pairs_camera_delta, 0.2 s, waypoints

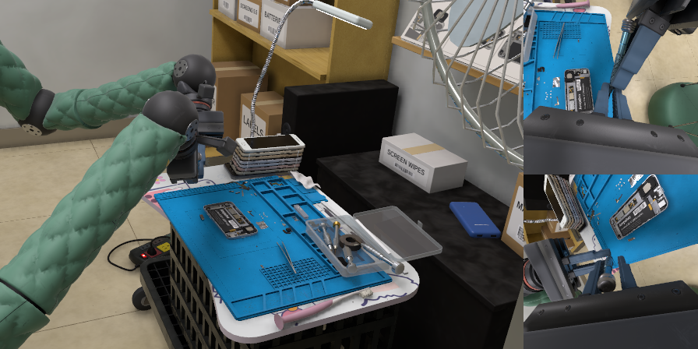R -132 -8 1146, 5 38 92, 5 92 -38, 25. L -128 -5 1177, 5 94 -33, -99 0 -14, 9. Base. Camera 618, 6 -90 -43

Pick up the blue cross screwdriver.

R: position x=+0 y=+0 z=+0 rotation rx=-0.2 ry=+0.2 rz=-0.4 grip=-25 | L: rotation rx=+0.2 ry=+0.1 rz=-0.1 grip=-9 | base forward=+0 left=+0 turn_left=+0.0
